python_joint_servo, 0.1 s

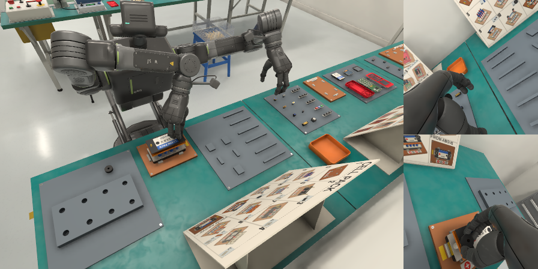R joints 156 4 -109 96 107 -99 131, 505 -9 82, 0 1 -100, 63 -78 -1, 17, tips 15 30 124, 23 63 126, 6 62 125, -10 42 56, -22 42 51. L joints 137 76 -74 107 89 -95 31, 504 388 147, 0 -1 -100, -100 -1 0, 74, tips 15 -2 124, 24 -91 126, 7 -91 125, -10 -40 66, -21 -39 59. Torso joints 73. Base. Camera 960 -217 639, -55 37 -75, 50 86 5
right.servo_j([2.724, 0.072, -1.899, 1.673, 1.861, -1.725, 2.281])
right.gripper.move(0.017)
right.move_thumb(0.015, 0.030, 0.124)
right.move_index(0.023, 0.063, 0.126)
right.move_middle(0.006, 0.062, 0.125)
right.move_ring(-0.010, 0.042, 0.056)
right.move_little(-0.022, 0.042, 0.051)
left.servo_j([2.383, 1.334, -1.296, 1.871, 1.546, -1.656, 0.536])
left.gripper.move(0.074)
left.move_thumb(0.015, -0.002, 0.124)
left.move_index(0.024, -0.091, 0.126)
left.move_middle(0.007, -0.091, 0.125)
left.move_ring(-0.010, -0.040, 0.066)
left.move_little(-0.021, -0.039, 0.059)
torso.move(0.073)
base.move(0.000, 0.000, 0.000)

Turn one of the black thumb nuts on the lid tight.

right.servo_j([2.646, -0.038, -1.923, 1.424, 2.041, -1.947, 2.632])
right.gripper.move(0.002)
right.move_thumb(0.019, 0.048, 0.119)
right.move_index(0.022, 0.055, 0.123)
right.move_middle(0.006, 0.055, 0.123)
right.move_ring(-0.011, 0.043, 0.056)
right.move_little(-0.021, 0.041, 0.051)
left.servo_j([2.381, 1.333, -1.298, 1.871, 1.546, -1.655, 0.537])
left.gripper.move(0.073)
left.move_middle(0.006, -0.090, 0.125)
